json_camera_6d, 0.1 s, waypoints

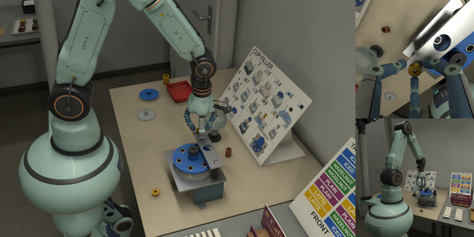R 76 37 1147, 2 78 62, -87 32 -38, 37, tips 0 -26 147, 23 13 146, -23 13 147. Base. Camera 1727, -2 -78 -62
{"arm": {"position": [0.076, 0.037, 1.147], "rotation": [0.500, 0.532, -0.684, -0.866, 0.323, -0.382], "gripper": 0.037, "thumb": [0.000, -0.026, 0.147], "index": [0.023, 0.013, 0.146], "middle": [-0.023, 0.013, 0.147]}, "base": [0.000, 0.000, 0.000]}

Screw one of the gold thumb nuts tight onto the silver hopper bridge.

{"arm": {"position": [0.077, 0.038, 1.148], "rotation": [0.936, 0.206, -0.286, -0.352, 0.587, -0.729], "gripper": 0.036, "thumb": [0.000, -0.026, 0.147], "index": [0.023, 0.013, 0.146], "middle": [-0.023, 0.013, 0.146]}, "base": [0.000, 0.000, 0.000]}
